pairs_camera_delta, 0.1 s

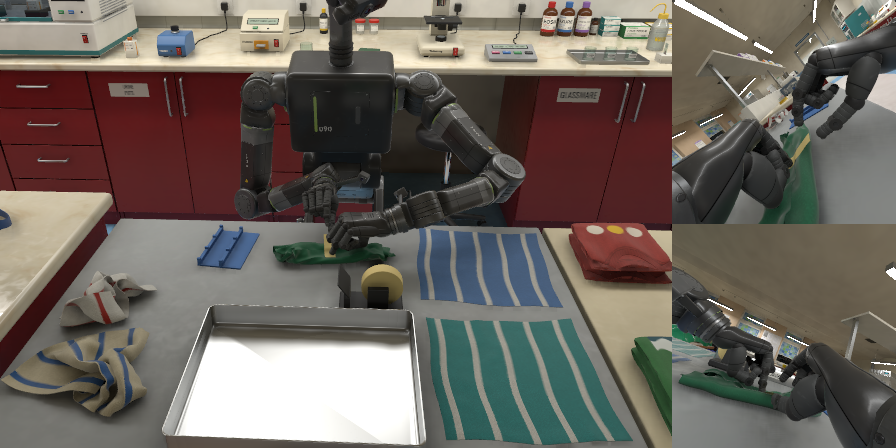R -15 2 1322, 8 87 -49, -21 -46 -86, 9, tips 15 29 125, 15 64 125, 7 43 75, -10 40 66, -21 39 60. L -4 60 1276, -57 74 35, 81 44 38, 0, tips 21 -44 80, 17 -47 124, 6 -44 74, -10 -40 66, -22 -39 59. Base. Camera 1520, 0 -86 -51

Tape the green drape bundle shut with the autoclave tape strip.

R: position x=-1 y=-1 z=-1 rotation rx=+0.2 ry=-0.1 rz=+0.1 grip=-1 thumb thumb_x=+0 thumb_y=+0 thumb_z=+0 index index_x=-1 index_y=+0 index_z=+0 middle middle_x=+0 middle_y=+0 middle_z=-1 ring ring_x=+0 ring_y=+1 ring_z=+0 little little_x=+0 little_y=+0 little_z=-1 | L: position x=+0 y=+1 z=+1 rotation rx=+0.1 ry=+0.1 rz=-0.1 thumb thumb_x=+0 thumb_y=-1 thumb_z=+0 index index_x=+0 index_y=+0 index_z=-1 middle middle_x=+0 middle_y=+0 middle_z=+0 ring ring_x=+0 ring_y=+0 ring_z=+1 little little_x=+0 little_y=+0 little_z=+0 | base forward=+0 left=+0 turn_left=+0.0
